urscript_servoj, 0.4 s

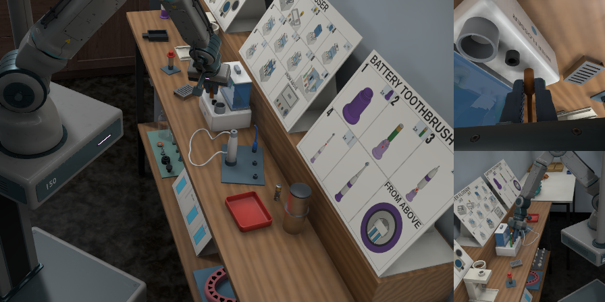R joints -35 37 24 116 42 14 -93, 294 475 890, -12 48 -87, -96 -28 -2, 12. Torso joints 528. Base. Camera 941 -789 1811, -32 71 -63, 88 47 8
servoj([-0.6176, 0.6412, 0.4140, 2.0275, 0.7261, 0.2393, -1.6281])
rq_move(228)
set_torso([0.528])
set_base([0.000, 0.000, 0.0000])

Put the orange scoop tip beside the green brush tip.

servoj([-0.6146, 0.6408, 0.4159, 2.0297, 0.7263, 0.2383, -1.6299])
rq_move(193)
set_base([0.000, 0.000, 0.0001])
